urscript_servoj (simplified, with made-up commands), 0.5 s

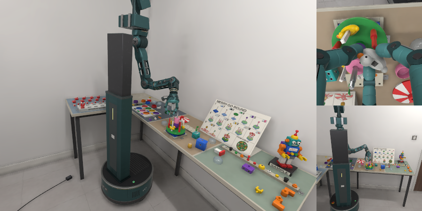R joints 83 12 98 -33 -84 -133, 67 -412 969, -4 0 -100, 71 71 -3, 22, tips 0 -18 151, 17 10 152, -18 10 151. Torso joints 830. Base. Camera -830 -1061 1391, 71 62 -32, 68 -73 9
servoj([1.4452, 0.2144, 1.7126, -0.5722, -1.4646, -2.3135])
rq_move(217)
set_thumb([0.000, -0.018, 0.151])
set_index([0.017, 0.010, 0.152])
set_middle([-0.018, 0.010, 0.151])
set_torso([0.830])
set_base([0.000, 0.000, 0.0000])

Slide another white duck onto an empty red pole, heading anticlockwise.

servoj([1.4622, 0.1923, 1.6301, -0.5525, -1.3686, -2.2625])
rq_move(242)
set_thumb([0.000, -0.012, 0.149])
set_index([0.000, 0.004, 0.145])
set_middle([-0.005, 0.005, 0.145])
set_base([0.000, 0.000, 0.0001])
